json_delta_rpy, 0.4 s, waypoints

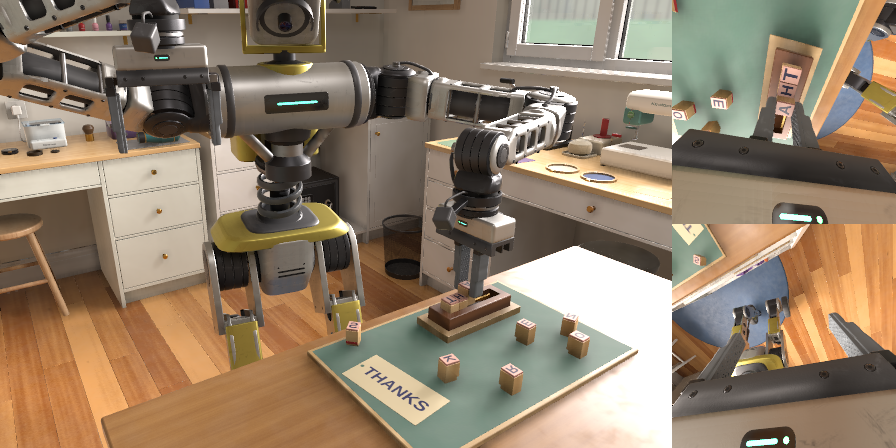R 289 -234 1162, 0 0 -100, 0 -100 0, 110. L 424 169 929, 0 0 -100, -98 -21 0, 21. Base. Camera 1034 -283 1314, -87 33 -36, 36 93 -1

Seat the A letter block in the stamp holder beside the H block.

{"right": {"position": {"x": 0.0, "y": 0.1, "z": 0.0}}, "left": {"position": {"x": 2.2, "y": -0.3, "z": -6.5}, "grip": 0.00}}
